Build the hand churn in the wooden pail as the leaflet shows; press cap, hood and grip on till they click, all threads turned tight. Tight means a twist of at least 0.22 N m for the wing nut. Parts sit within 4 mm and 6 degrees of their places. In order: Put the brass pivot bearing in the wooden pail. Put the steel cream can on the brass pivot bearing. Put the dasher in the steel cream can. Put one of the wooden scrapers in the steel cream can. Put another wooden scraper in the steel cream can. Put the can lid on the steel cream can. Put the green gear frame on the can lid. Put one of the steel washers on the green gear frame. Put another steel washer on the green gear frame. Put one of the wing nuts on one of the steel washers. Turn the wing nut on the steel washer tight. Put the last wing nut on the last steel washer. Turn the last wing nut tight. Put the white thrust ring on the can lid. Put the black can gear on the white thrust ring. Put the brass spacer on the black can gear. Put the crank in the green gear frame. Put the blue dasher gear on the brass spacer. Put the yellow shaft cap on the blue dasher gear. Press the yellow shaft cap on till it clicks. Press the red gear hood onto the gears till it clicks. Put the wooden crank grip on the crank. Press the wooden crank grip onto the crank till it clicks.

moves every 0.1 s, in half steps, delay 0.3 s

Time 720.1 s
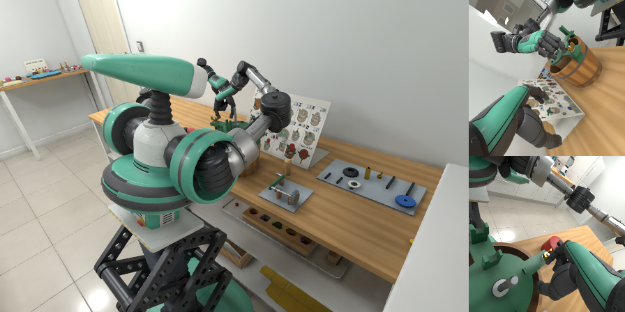C531 R478612520498600499401498515023t515520624i514573625m507543574r491540566l479539559e525578442 L478612573537593498449522583076t516499624i524407626m506408625r490460566l479461560e399588535

R467500497i500501500
R468500506500502500500i500503501
R472500515500502500500i500505501
R479502523500504500500i500507501
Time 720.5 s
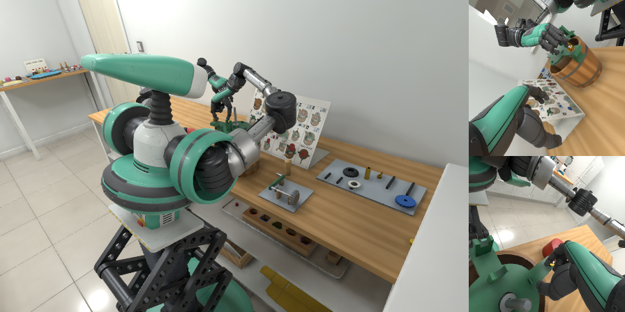C531 R474612515498600499401499517021t515520624i515568624m507543574r491540566l479539559e529577438 L478612573537593498449522583076t516499624i524407626m506408625r490460566l479461560e399588535

R489502528i499508501
R500500531500504500500i499508501e477494519
R511500529i498507501
R520500525500504500500
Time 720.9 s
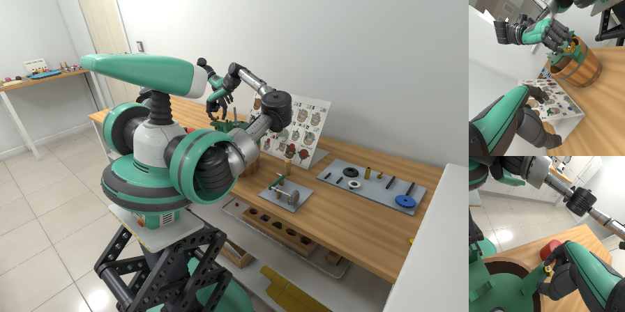C531 R469612518498600499402499519021t515521624i516569625m507543574r491540566l479539559e526577441 L478612573537593498449522583076t516499624i524407626m506408625r490460566l479461560e399588535

R528500515500504500500
R532498506502504499500i499498500
R532498494502504499500i500496500
R528500485500504500500i500495499
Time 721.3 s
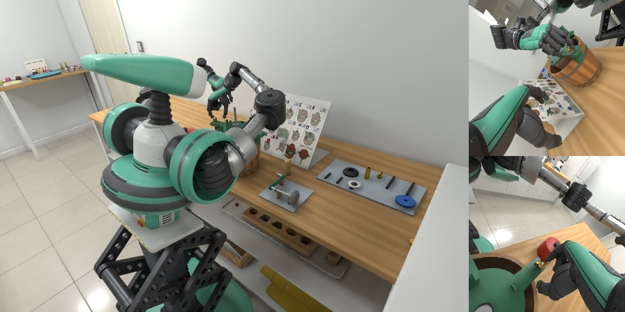C531 R471612523498600498402498521026t515521624i515578626m507543574r491540566l479539559e522577444 L477612573537593498449522583076t516499624i524407626m506408625r490460566l479461560e399588535

R520500476500504500500i500493499
R513500468i501492499
R500498467500502500500i501493499e527492471
R490500469500502500500i502493499
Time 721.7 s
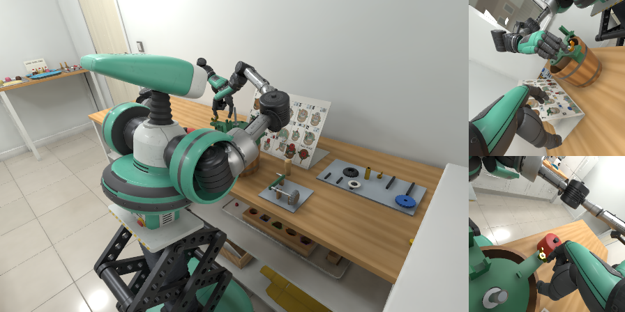C531 R476612523498600499403499523026t515520624i514579626m507543574r491540566l479539559e525578442 L477612573537593498449522583076t516499624i524407626m506408625r490460566l479461560e399588535

R478500473498504501500
R473500479i501497500
R469500491500502500500i501500501
R468500501500502500500i500502501
